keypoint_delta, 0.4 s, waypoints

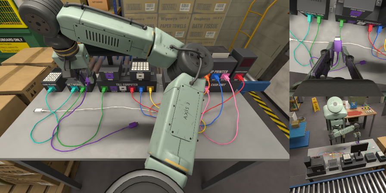R -230 299 393, -5 95 30, 99 0 14, 20. Base. Head 0 45. Camera 496, 0 71 71, 100 0 0

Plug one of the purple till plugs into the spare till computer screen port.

R546623553529503498490503487 B500500500
